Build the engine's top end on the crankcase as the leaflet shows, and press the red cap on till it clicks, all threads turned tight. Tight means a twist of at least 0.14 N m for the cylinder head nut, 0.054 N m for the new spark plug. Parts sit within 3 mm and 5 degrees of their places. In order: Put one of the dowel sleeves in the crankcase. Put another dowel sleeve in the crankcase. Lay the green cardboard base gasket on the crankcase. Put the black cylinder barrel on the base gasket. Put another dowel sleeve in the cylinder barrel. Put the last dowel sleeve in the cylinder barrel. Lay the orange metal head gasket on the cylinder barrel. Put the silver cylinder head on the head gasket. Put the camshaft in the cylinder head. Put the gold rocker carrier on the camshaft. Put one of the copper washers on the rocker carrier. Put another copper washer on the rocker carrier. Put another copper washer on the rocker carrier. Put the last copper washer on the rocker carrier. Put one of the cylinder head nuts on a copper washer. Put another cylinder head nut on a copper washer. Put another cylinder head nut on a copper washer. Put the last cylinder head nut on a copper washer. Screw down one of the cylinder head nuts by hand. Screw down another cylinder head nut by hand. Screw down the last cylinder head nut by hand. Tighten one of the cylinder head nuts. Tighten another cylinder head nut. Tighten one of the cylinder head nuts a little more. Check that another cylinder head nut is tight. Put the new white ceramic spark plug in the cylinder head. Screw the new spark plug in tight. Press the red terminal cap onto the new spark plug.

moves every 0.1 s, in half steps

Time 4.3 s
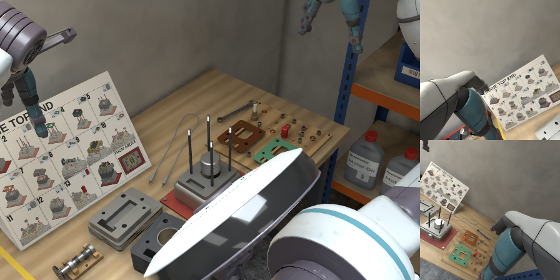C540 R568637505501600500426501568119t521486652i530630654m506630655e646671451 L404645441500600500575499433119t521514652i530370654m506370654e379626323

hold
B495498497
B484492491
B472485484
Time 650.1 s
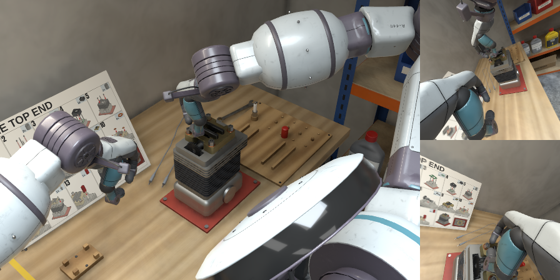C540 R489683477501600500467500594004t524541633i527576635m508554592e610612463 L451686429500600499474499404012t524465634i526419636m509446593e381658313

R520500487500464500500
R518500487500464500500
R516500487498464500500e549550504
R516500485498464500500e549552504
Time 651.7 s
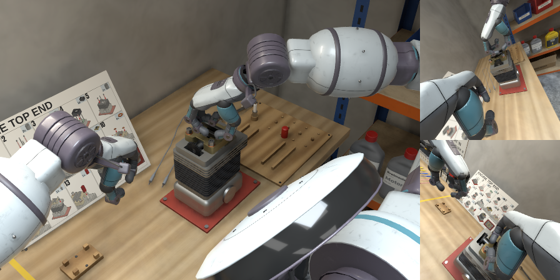C540 R500683468500600500410501543004t524541633i527576635m508554592e637640463 L451686430500600499474499404012t524465634i526419636m509446593e381658313

hold
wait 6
R500510500
R498518498500500498500
R498520498
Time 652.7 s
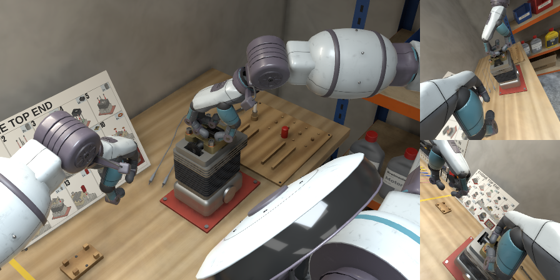C540 R499684468501600500410501543004t524541633i527576635m508554592e637640463 L452686430500600499474499404012t524465634i526419636m509446593e381658313

R500514500
R500508500
hold
R500500500
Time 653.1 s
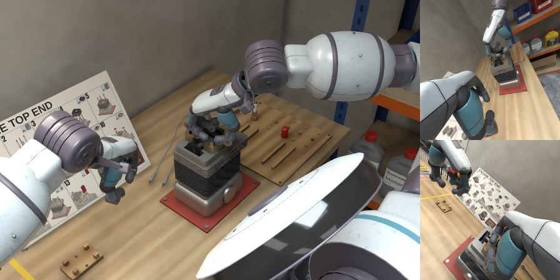C540 R499686468501600500410501543004t524541633i527576635m508554592e637641463 L452686430500600499474499404012t524465634i526419636m509446593e381658313

hold
Rt500502500i500499500
Rt500505500i500495500
hold
Rt500504500i500495500
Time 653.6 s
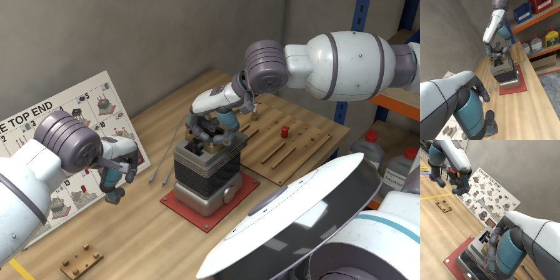C540 R499686468501600500410501543000t524545633i527572636m508554592e637641463 L451686430500600499474499404012t524465634i526419636m509446593e381658313

Rt500499500i500499500
Rt501506496i501494496m500500498
Rt501510494i502490494m500500496
Rt502509495i502491495
Rt501510495i502490495m500500496
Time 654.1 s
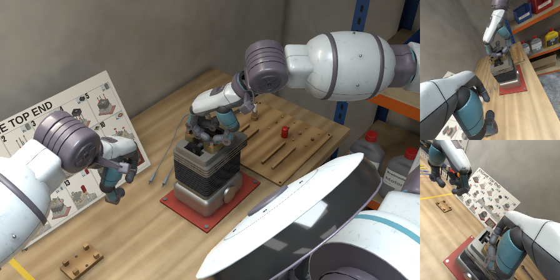C540 R499686468501600500410501543000t524545633i527572635m508554589e637641463 L451686430500600499474499404012t524465634i526419636m509446593e381658313

Rt501511495i502489495m500500496
Rt501508496i501491496m500500496
Rm500500496
Rm500500496
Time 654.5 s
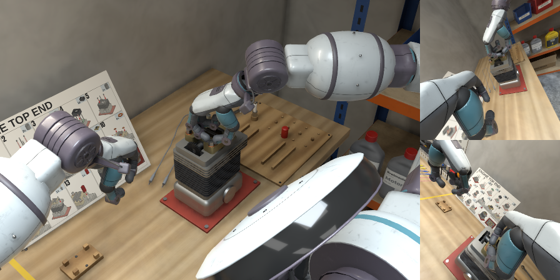C540 R499686468501600500410501543000t524544633i527572636m508554584e637641463 L451686430500600499474499404012t524465634i526419636m509446593e381658313

Rm500500496
hold
Rm500501497
hold
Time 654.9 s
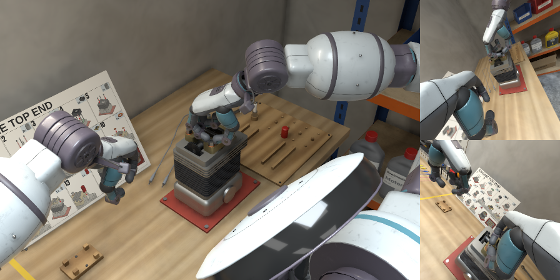C540 R499686468501600500410501543000t524544633i527572636m508555579e637641463 L451686430500600499474499404012t524465634i526419636m509446593e381658313

hold
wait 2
R500502500500502500500
R500502500500512500500
R502500500500524500500t501510495i502490495
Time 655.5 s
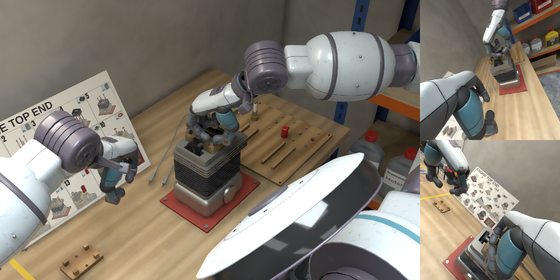C540 R499686468501600499412501548000t524544633i527572636m508556579e637640463 L452686430500600499474499404012t524465634i526419636m509446593e381658313

R502502500500530500500t502512494i502488494
R502502500502530500500i502489494
R502500498502520500500
Rt503514493i503487493
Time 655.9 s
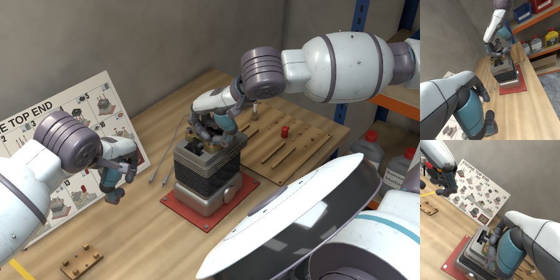C540 R500686468501600500422501562000t523545633i527572636m508556579e635636463 L451686429500600499474499404012t524465634i526419636m509446593e381658313

Rt504515492i503485491
Rt504517491i503483490
R500502500500502500500t504518490
R500500498500512500500e494496503
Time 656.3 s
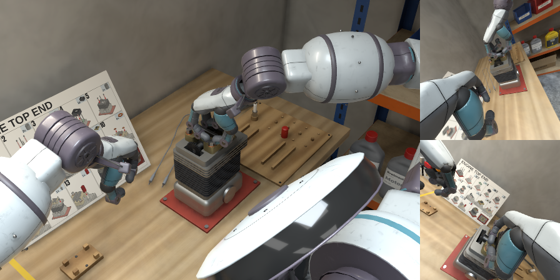C540 R500686468501600500423501563000t524545633i532571636m508556579e635636463 L452686430500600499474499404012t524465634i526419636m509446593e381658313

R499500496500524500500i499483489
R499500496500530500500
R499500496500530500500
R500500498500520500500
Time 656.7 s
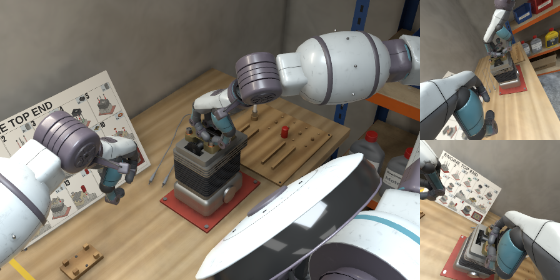C540 R500686468500600500436501577000t522545633i530571636m508556579e632632463 L451686429500600499474499404012t524465634i526419636m509446593e381658313

hold
hold
hold
R500500500500516498500
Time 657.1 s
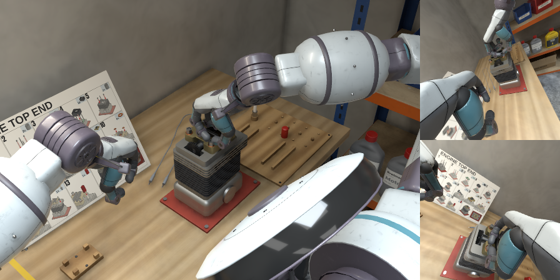C540 R500686468501600499438501578000t522545633i530571636m508556579e631631463 L452686430500600499474499404012t524465634i526419636m509446593e381658313

R502500498500530498500
R500500498502524500500t506518490
hold
hold
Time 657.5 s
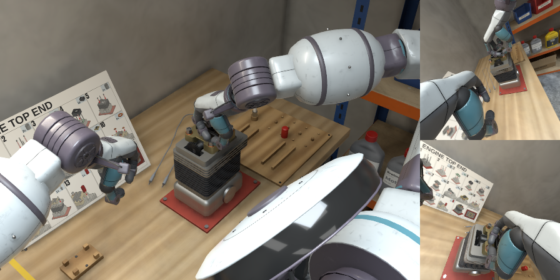C540 R500686468501600500449500586000t522545634i530572636m508556579e628626463 L451686430500600499474499404012t524465634i526419636m509446593e381658313

hold
R500502500500512498500
R500502498500520500500
R500502498500516500500
